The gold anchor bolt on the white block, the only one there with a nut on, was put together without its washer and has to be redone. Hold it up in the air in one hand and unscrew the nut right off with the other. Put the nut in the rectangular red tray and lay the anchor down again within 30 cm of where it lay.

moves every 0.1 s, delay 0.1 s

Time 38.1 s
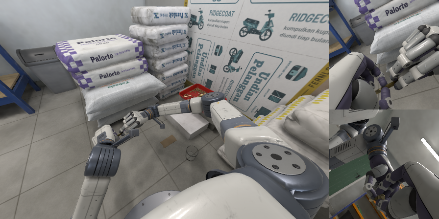C544 R454605323423525442522424439005t514536624i524555626m506557625r490542559l479540554e552578344 L446608319497591542564534431000t518466606i520450607m507455563r490457556l478459551e431631232 E468544

R499500501545485534500t500504499i500499499
R499500501546485535500t501505499r500500501l500500501e493476506
R500500500545485534500t501504499 Lt500488495
R500499501545485534500t501505499
R500499501545485534500
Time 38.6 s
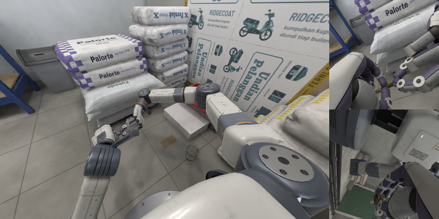C544 R454605323423525441563510423006t514535624i524555625m507557625r490542560l478540554e549568346 L446607319497591542564534431000t518466607i520450607m507455563r490457556l478459551e431631232 E468544

R500499501545485534500t500506499r500500499l501500499e522481501
R500499500545485535500
R500499500545485535500i499498499m499496498
R500500500545486534500e532489496
R500499500545486534500
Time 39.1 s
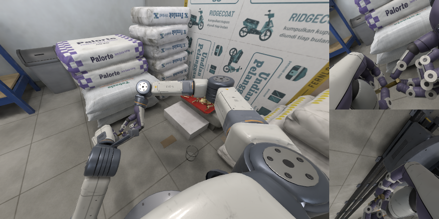C544 R454604323423525441544587479005t514537624i524555625m506557625r490542559l479540554e562562346 L446608319497591542564534431000t517466607i520450608m507455563r490457556l478459551e431631232 E468544

R501499500544486534500
R501500500545486534500
R501500501545486534500
R501500500544486534500
R501499500537488529500
